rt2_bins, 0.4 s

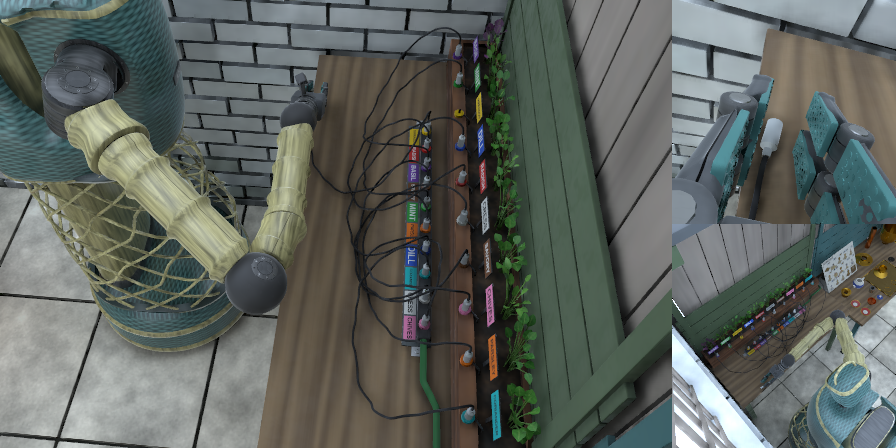R 520 135 59, 11 89 -44, 99 -12 -1, 27. Base. Camera 648 -1118 1246, -3 57 -82, 100 6 0

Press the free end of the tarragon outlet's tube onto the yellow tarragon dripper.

0 127 141 112 128 127 119 193 128 128 128
